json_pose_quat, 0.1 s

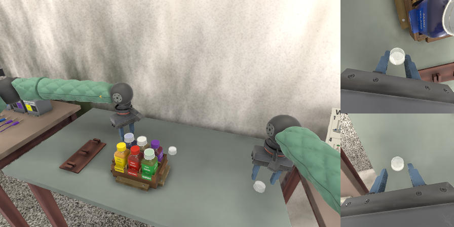R 635 -649 54, 0 0 -100, 0 100 0, 50. L 688 -90 65, 0 0 -100, -86 51 0, 36. Camera 135 -451 556, 83 24 -50, 29 -96 2
{"right": {"position": [0.635, -0.649, 0.054], "rotation": [0.001, -0.001, -1.000, 0.000], "gripper": 0.050}, "left": {"position": [0.688, -0.090, 0.065], "rotation": [0.001, -0.493, 0.870, -0.001], "gripper": 0.036}}

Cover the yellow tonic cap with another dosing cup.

{"right": {"position": [0.635, -0.649, 0.055], "rotation": [0.001, 0.000, -1.000, 0.000]}, "left": {"position": [0.672, -0.098, 0.116], "rotation": [0.000, -0.456, 0.890, 0.000], "gripper": 0.031}}
